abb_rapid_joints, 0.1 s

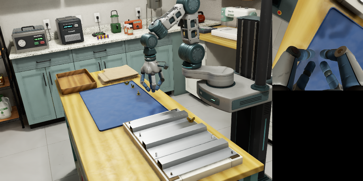R joints 53 -57 -4 133 0 51 19, 420 -111 102, 0 0 -100, 97 -25 -1, 24, tips 0 -22 158, 21 0 157, 0 21 158, -21 0 157. Torso joints 581. Base. Camera 953 1156 650, -30 -88 -37, -93 36 -9
MoveAbsJ [52.7,-57.2,-4.2,133.3,-0.3,51.2,19.2], vmax, fine, tool0;
g_MoveTo 23.9;
Set_thumb [0.0,-21.6,157.6];
Set_index [21.3,0.0,157.3];
Set_middle [0.0,21.4,157.7];
Set_ring [-21.2,0.0,157.5];
Set_torso [580.6];
Set_base [0.0,0.0,0.0];

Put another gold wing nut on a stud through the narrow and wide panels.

MoveAbsJ [58.0,-54.2,-0.5,129.2,0.2,51.5,0.6], vmax, fine, tool0;
g_MoveTo 24.3;
Set_thumb [0.0,-21.1,157.2];
Set_index [22.0,0.0,157.2];
Set_middle [0.0,21.2,157.5];
Set_ring [-21.3,0.0,157.5];
